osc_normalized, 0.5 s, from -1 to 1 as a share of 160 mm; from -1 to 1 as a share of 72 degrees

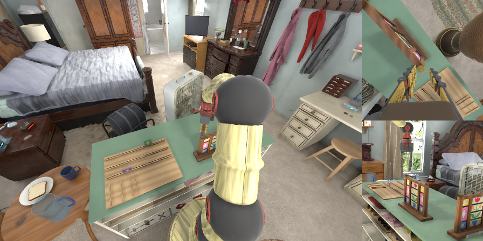R 405 -335 290, 0 0 -100, -60 80 0, 39. Base. Camera 41 135 950, 56 -45 -69, -63 -78 0

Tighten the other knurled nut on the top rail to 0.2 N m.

[-0.366, 0.306, 0.303, 0.002, -0.002, 0.003, 0.07, 0.000, 0.000, 0.000]
